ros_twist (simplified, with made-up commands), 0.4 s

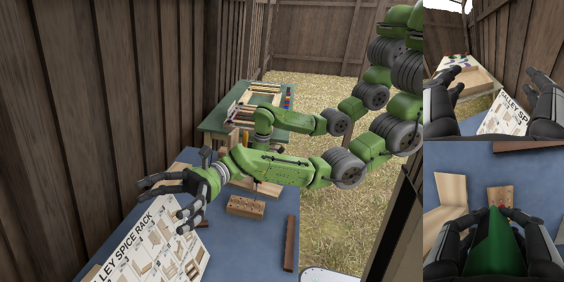R 489 57 172, 0 3 -100, 4 100 3, 18, tips 19 -16 145, 18 18 145, -18 18 145, -18 -18 145. L 605 654 424, 43 90 0, 90 -43 0, 114, tips 18 65 146, 18 -65 146, -18 -65 147, -18 65 147. Base. Camera 377 1060 790, 27 -86 -43, -95 -31 3

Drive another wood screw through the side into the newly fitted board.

right_twist: {linear: {x: -0.001, y: 0.000, z: -0.013}, angular: {x: 0.00, y: 0.00, z: 0.00}}
right_gripper: {position: 0.003}
right_thumb: {thumb_x: 0.000, thumb_y: 0.000, thumb_z: 0.000}
right_index: {index_x: 0.000, index_y: 0.000, index_z: 0.000}
right_middle: {middle_x: 0.000, middle_y: 0.000, middle_z: 0.000}
right_ring: {ring_x: 0.000, ring_y: 0.000, ring_z: 0.000}
left_twist: {linear: {x: -0.001, y: 0.000, z: 0.001}, angular: {x: 0.00, y: 0.00, z: 0.00}}
left_gripper: {position: 0.114}
left_thumb: {thumb_x: 0.000, thumb_y: 0.000, thumb_z: 0.000}
left_index: {index_x: 0.000, index_y: 0.000, index_z: 0.000}
left_middle: {middle_x: 0.000, middle_y: 0.000, middle_z: 0.000}
left_ring: {ring_x: 0.000, ring_y: 0.000, ring_z: 0.000}
cmd_vel: {linear: {x: 0.000, y: 0.000}, angular: {z: 0.000}}
